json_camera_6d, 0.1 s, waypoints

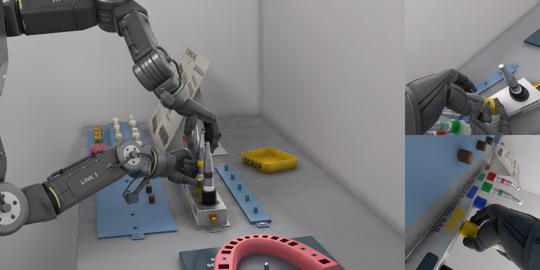R 5 104 1449, 92 39 1, 10 -26 96, 22, tips 12 22 104, 20 58 106, 5 56 104, -8 34 48, -18 34 43. L -1 29 1431, 2 97 24, -95 9 -28, 24, tips 13 -21 105, 18 -58 105, 4 -57 106, -11 -57 102, -23 -60 92. Base. Camera 514, -3 -97 -25
{"right": {"position": [0.005, 0.104, 1.449], "rotation": [-0.378, 0.884, 0.274, 0.100, -0.256, 0.962], "gripper": 0.022, "thumb": [0.012, 0.022, 0.104], "index": [0.020, 0.058, 0.106], "middle": [0.005, 0.056, 0.104], "ring": [-0.008, 0.034, 0.048], "little": [-0.018, 0.034, 0.043]}, "left": {"position": [-0.001, 0.029, 1.431], "rotation": [0.297, 0.225, -0.928, -0.955, 0.094, -0.283], "gripper": 0.024, "thumb": [0.013, -0.021, 0.105], "index": [0.018, -0.058, 0.105], "middle": [0.004, -0.057, 0.106], "ring": [-0.011, -0.057, 0.102], "little": [-0.023, -0.060, 0.092]}, "base": [0.000, 0.000, 0.000]}

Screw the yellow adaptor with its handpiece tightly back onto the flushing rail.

{"right": {"position": [0.002, 0.104, 1.448], "rotation": [-0.369, 0.874, 0.316, 0.214, -0.251, 0.944], "gripper": 0.007, "thumb": [0.015, 0.041, 0.098], "index": [0.019, 0.047, 0.103], "middle": [0.005, 0.050, 0.102], "ring": [-0.008, 0.034, 0.048], "little": [-0.018, 0.034, 0.043]}, "left": {"position": [-0.002, 0.028, 1.431], "rotation": [0.637, 0.175, -0.751, -0.770, 0.181, -0.612], "gripper": 0.018, "thumb": [0.013, -0.024, 0.105], "index": [0.018, -0.056, 0.105], "middle": [0.004, -0.053, 0.106], "ring": [-0.011, -0.054, 0.102], "little": [-0.023, -0.057, 0.092]}, "base": [0.001, 0.000, 0.000]}
